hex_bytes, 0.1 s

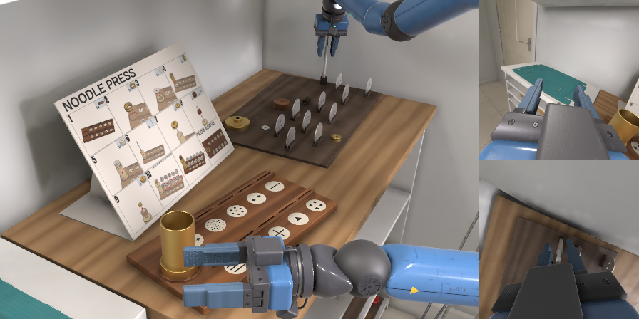R 281 549 1636, -2 95 30, 100 0 5, 30. L -53 479 525, -100 0 -8, -8 0 100, 63. Base. Camera 670, 1 50 86, 100 -1 0

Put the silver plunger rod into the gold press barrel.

800800800800800800FA780080080080080080054A800800800
